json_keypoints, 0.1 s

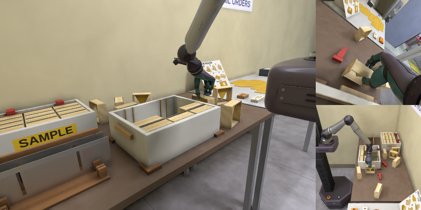R 548 -201 910, -1 -3 -100, -8 -100 3, 35, tips 15 22 124, 23 72 125, 6 71 125, -10 41 57, -21 41 52. Base. Camera 20 496 1145, 75 -59 -31, -63 -78 -5
{"arm": {"points": [548.9, -197.5, 1030.3, 550.1, -174.2, 909.5, 545.8, -228.7, 911.3], "thumb": [15.3, 21.9, 124.3], "index": [23.4, 71.6, 125.2], "middle": [6.3, 71.4, 125.5], "ring": [-9.7, 41.0, 57.3], "little": [-21.4, 40.7, 52.0]}, "base": [0.0, 0.0, 0.000]}

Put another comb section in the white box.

{"arm": {"points": [548.8, -196.6, 1096.7, 549.5, -180.7, 976.1, 546.4, -220.2, 977.4], "thumb": [16.1, 33.1, 122.3], "index": [22.8, 66.3, 124.3], "middle": [6.1, 65.3, 123.9], "ring": [-10.5, 41.7, 56.7], "little": [-21.0, 40.5, 52.2]}, "base": [0.1, -0.1, 0.000]}
